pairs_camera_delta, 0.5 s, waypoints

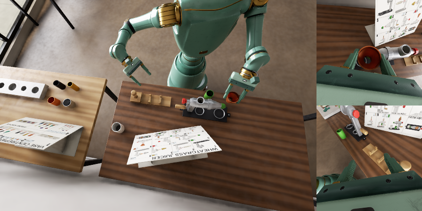R -84 -162 891, 68 66 32, -64 75 -19, 80. L 369 -35 738, -27 82 51, -90 -40 17, 56. Base. Camera 949, -5 -29 -96

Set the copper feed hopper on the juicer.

R: position x=+0 y=+0 z=+0 | L: position x=-127 y=-8 z=-29 rotation rx=+0.9 ry=+6.5 rz=+22.7 grip=-10 | base forward=+0 left=+0 turn_left=+0.0
